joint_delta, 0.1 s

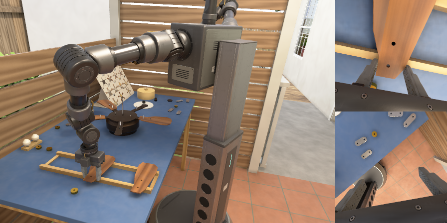R joints -33 133 4 127 -40 9 146, 383 -449 1075, 0 0 -100, 0 -100 0, 110. L joints 49 87 -115 106 -25 -17 36, 187 570 792, 0 0 -100, -89 -45 0, 53. Torso joints 840. Base. Camera -540 973 1436, 59 -71 -39, -75 -65 6

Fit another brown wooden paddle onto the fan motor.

R501499499500500500499500 L514525515527470496501489 B500500500
